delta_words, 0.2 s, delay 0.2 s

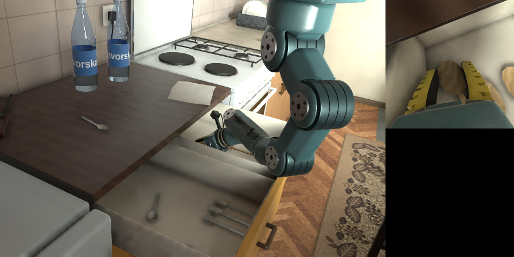R 55 632 1053, -67 58 47, 57 0 82, 52. Base. Camera 1359, 4 47 88, 100 -9 0

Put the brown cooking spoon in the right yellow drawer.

R left 3 down 18 away 1 tipnear 1 cw 1 open 18
